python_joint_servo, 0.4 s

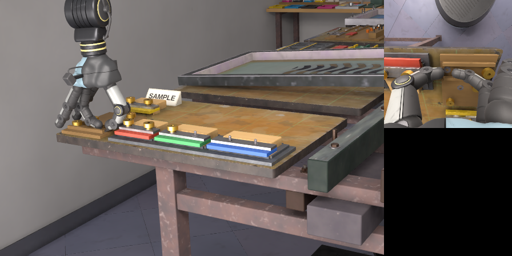R joints -23 26 8 141 -25 14 -76, 414 193 16, 3 -3 -100, -64 77 -4, 16, tips 0 -21 158, 30 122 159, 0 18 160, -30 125 157. Torso joints 589. Base. Camera 295 -1281 431, 21 94 -28, 97 -24 -6
arm.servo_j([-0.400, 0.447, 0.138, 2.468, -0.432, 0.240, -1.320])
arm.gripper.move(0.016)
arm.move_thumb(0.000, -0.021, 0.158)
arm.move_index(0.030, 0.122, 0.159)
arm.move_middle(0.000, 0.018, 0.160)
arm.move_ring(-0.030, 0.125, 0.157)
torso.move(0.589)
base.move(0.000, 0.000, 0.000)

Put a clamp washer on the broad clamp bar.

arm.servo_j([-0.383, 0.440, 0.152, 2.468, -0.425, 0.247, -1.331])
arm.gripper.move(0.017)
arm.move_index(0.030, 0.126, 0.156)
arm.move_middle(0.000, 0.019, 0.160)
